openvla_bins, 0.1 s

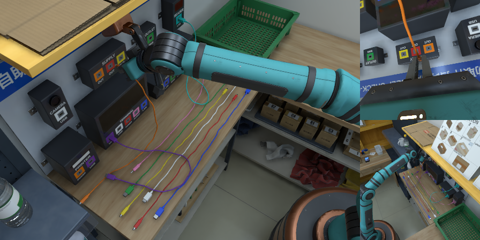R -169 -157 851, -65 0 76, -60 62 -51, 11. Camera 906, 0 -63 -78

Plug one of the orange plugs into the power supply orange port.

124 129 130 128 128 128 0
